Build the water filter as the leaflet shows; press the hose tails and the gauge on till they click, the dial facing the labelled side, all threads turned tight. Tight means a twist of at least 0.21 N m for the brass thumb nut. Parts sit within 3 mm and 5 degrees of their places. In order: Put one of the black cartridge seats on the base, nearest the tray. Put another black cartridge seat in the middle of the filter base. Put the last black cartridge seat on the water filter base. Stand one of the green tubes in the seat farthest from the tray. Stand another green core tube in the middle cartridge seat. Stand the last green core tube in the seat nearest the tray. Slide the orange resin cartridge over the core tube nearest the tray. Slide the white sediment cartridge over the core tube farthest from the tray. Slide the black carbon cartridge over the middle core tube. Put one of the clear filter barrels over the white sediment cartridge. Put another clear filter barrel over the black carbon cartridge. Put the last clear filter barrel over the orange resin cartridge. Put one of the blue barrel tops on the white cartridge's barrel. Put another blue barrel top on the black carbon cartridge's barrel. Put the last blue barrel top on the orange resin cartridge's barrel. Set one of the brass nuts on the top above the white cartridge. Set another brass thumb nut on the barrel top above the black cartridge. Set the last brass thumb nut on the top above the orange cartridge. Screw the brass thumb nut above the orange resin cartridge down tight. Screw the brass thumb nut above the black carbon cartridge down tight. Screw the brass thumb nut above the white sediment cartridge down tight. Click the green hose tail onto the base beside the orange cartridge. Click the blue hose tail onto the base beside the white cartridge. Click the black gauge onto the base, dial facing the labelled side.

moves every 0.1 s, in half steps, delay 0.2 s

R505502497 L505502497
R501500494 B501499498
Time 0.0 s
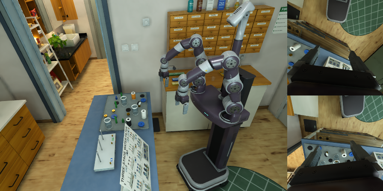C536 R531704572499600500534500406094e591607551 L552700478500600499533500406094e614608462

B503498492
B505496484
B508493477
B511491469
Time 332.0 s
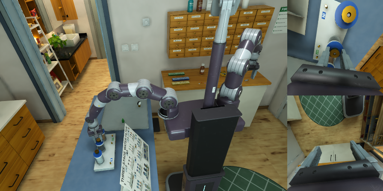C536 R678673525500600500401500490094e646582482 L402743452501600500408500461035e457632451

Re460484475 L506498501500396500500e478552496
L506498501500396500500
L506500498501396502500
L506500498501396502500
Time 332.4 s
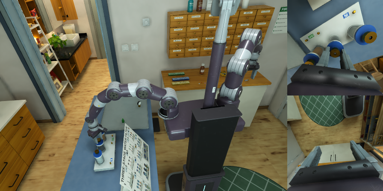C536 R678673525500600500401500490094e646582482 L402743452501600500462500407035e456632451

L507498500500396500500
L506498501500396500500
L504498499500396500500
L504498499500396500500
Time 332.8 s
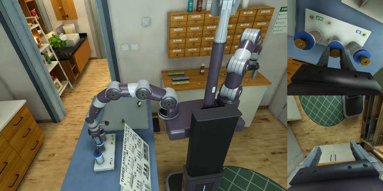C536 R678673525500600500401500490094e646582482 L402743452501600500539500408035e456632451

L506500501500396500500
L506500501500396503500
L507500500500396503500
L507498500500396500500
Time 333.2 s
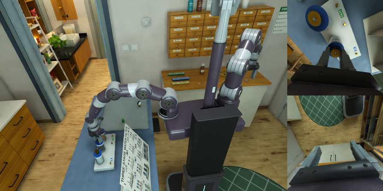C536 R678673525500600500401500490094e646582482 L402743452500600500596500472035e456632451

L507498500500396500500
L506500498500396500500
L504500499500396500500
L506500501500396500500
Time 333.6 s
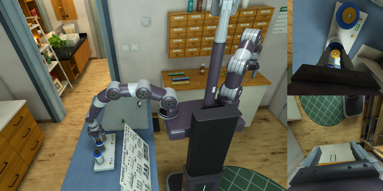C536 R678673525500600500401500490094e646582482 L402743452500600500592500539035e456632451

L506498501500404503500
L506498501500440503500
L507498500500478500500
hold
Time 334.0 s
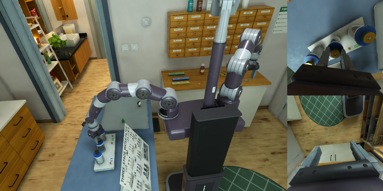C536 R678673525500600500401500490094e646582482 L402743452500600500543500590035e456632451

L504500499500500500495
L504500499
L504498499500502500495
hold
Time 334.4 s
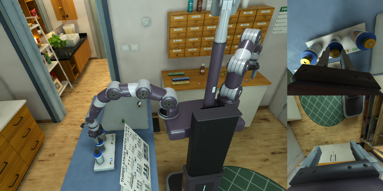C536 R678673525500600500401500490094e646582482 L402743452500600500539500592030e456632451

L506498498501500502495
hold
L506498498500508500500
L506498498500544500500
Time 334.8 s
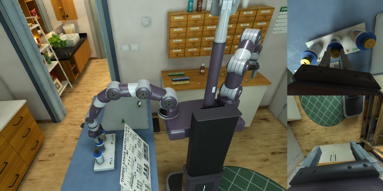C536 R678673525500600500401500490094e646582482 L402743452500600500540500592027e456632451

L506498498498582501500
L506498498498600501500
L506498498500604500500
L506498498500604500500
